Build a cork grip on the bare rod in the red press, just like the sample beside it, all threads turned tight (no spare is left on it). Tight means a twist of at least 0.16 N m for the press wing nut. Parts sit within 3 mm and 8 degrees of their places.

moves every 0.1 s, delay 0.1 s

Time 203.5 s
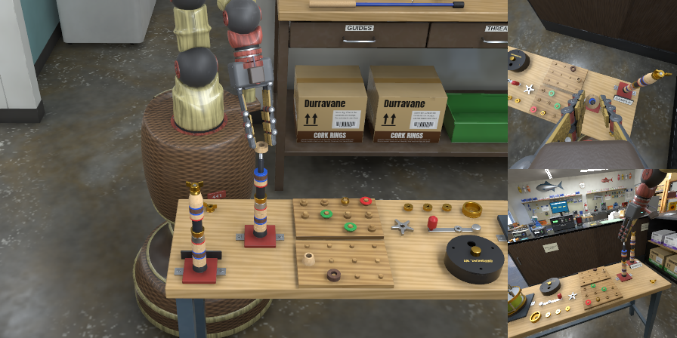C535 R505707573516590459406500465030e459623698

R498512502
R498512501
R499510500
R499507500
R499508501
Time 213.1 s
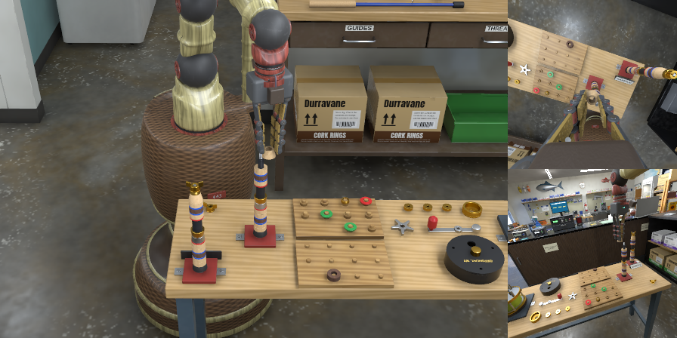C535 R508707568500600500406500465023e471629667

R492499506
R494499504
hold
hold
hold
R497499507
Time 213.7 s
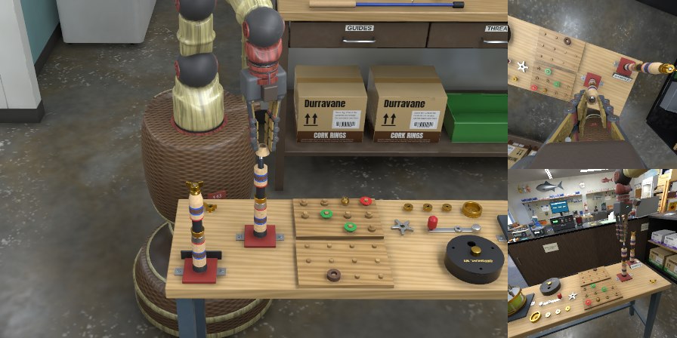C535 R506707570500600500406500465023e470628668

R495501511
R495504509
R497508503
R499511500
R499511500
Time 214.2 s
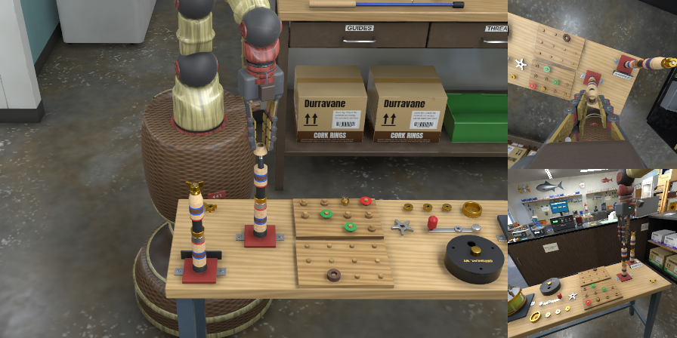C535 R504710573500600500406500465023e469628671

R499508501
R499506501
R499508501
R499510501
R499510500
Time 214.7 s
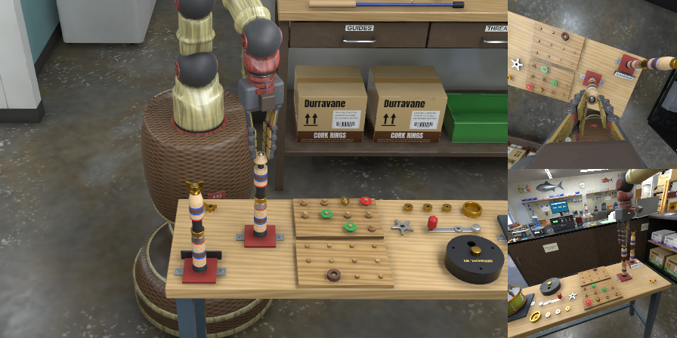C535 R505716573500600500406500465023e469628670

R498508501
hold
hold
R499500501500500500514
hold
hold
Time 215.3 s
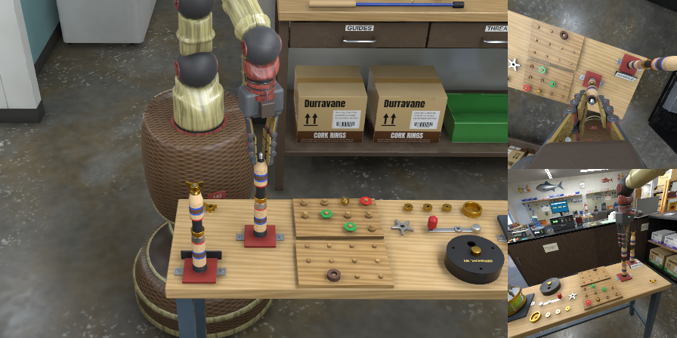C535 R505719573500600499406500465023e469628670

hold
hold
hold
hold
hold
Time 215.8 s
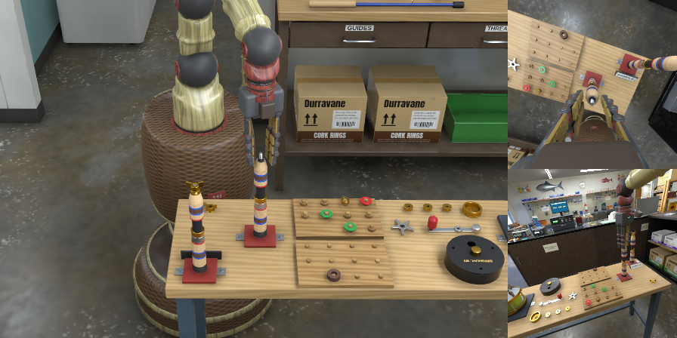C535 R505719573500600500406500465037e469628670

R498498502
R498499509
R500501517
R507508524
R516515527
R526522526
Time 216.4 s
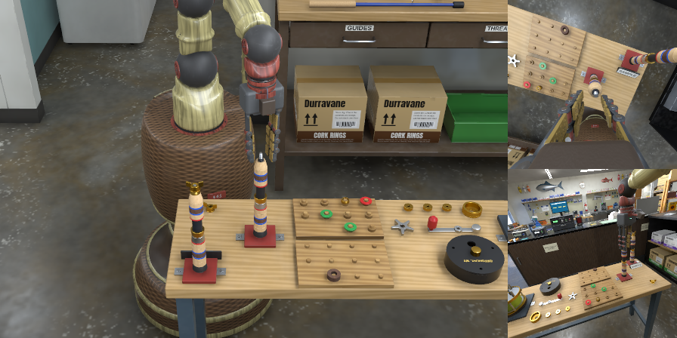C535 R507722580500600499406500465037e468627676

R532526523500499499500
R535529520
R536529519
R537528517500499500500
R538529515
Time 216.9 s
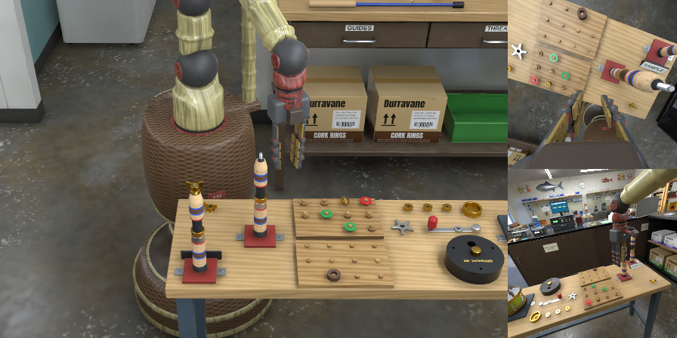C535 R525737592500600499407499464037e475629676

R538529513500499499500
R538529512
R538529512500499499500
R538528511
R534525510500499498500
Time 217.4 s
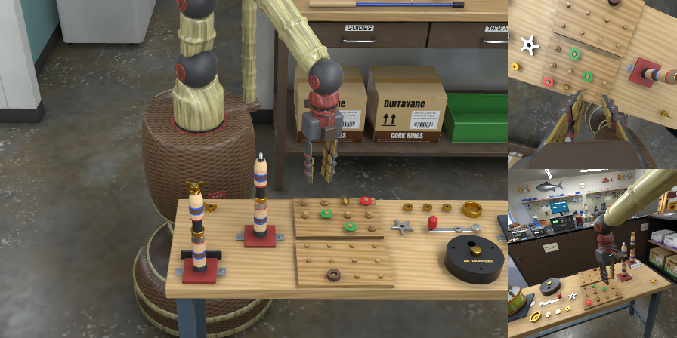C535 R546754599499600499407499463037e488636670

R529522509
R523517506
R517512504
R512508503
R508505503
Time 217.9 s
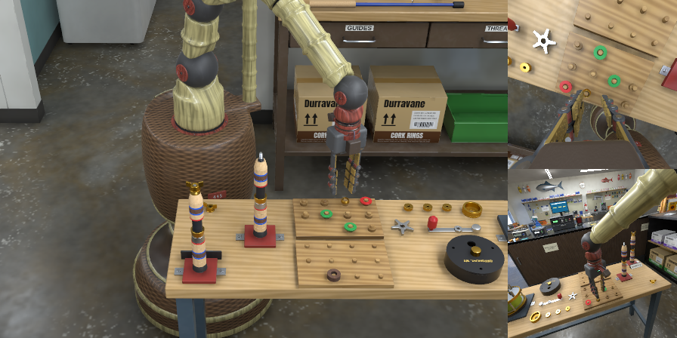C535 R560765603500600499407500462037e496640667

R505503502
R503501501
hold
hold
hold
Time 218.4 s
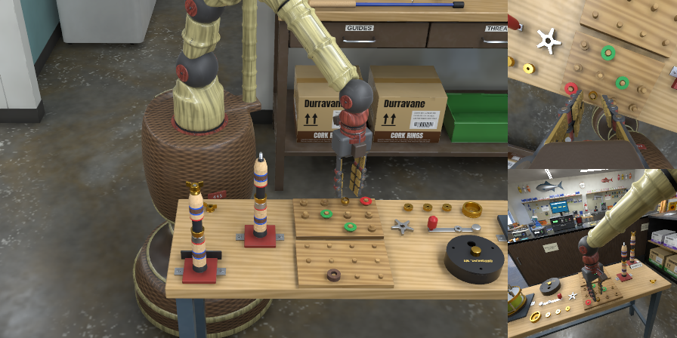C535 R562767604500600499407500462037e497641666

hold
R498504501
R497509501
R497513501
R498512500
R498509501
